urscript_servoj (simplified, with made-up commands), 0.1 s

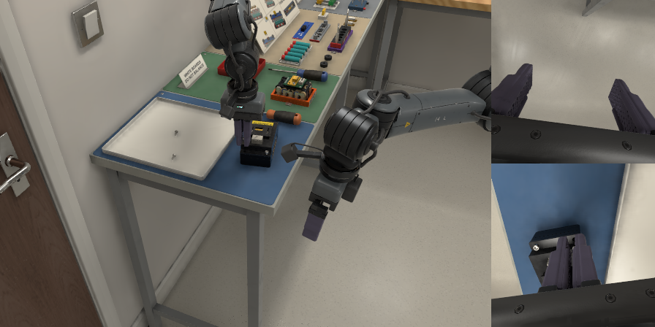R joints 64 31 -91 84 -73 -20 -84, 468 -167 85, 0 0 -100, 69 -72 0, 8. L joints 12 -5 -12 90 30 -100 100, 500 146 109, 5 -14 -99, -89 -46 2, 94. Torso joints 627. Base. Camera 954 566 742, -43 -64 -64, -82 57 -1
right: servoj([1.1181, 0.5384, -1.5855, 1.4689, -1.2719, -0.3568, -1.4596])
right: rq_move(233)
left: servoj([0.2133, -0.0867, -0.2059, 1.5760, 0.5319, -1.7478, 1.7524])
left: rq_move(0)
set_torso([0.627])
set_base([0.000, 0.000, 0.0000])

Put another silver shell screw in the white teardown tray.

right: servoj([1.1301, 0.5560, -1.5778, 1.4733, -1.2706, -0.3486, -1.4748])
right: rq_move(255)
left: servoj([0.2146, -0.0878, -0.2063, 1.5743, 0.5320, -1.7469, 1.7529])
set_base([0.000, 0.000, -0.0001])
